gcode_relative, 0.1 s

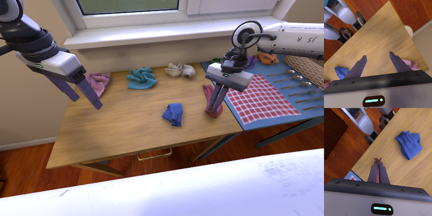R 375 -255 893, -24 9 -97, 80 58 -15, 7. L 413 212 978, 0 0 -100, 47 88 0, 88. Base. Head -8 55. Camera 141 -10 1276, 57 -8 -82, -14 -99 0

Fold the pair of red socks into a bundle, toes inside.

T1 G91 G1 X3.0 Y-4.4 Z0.8 A2.5 B2.2 C0.0 S4.4
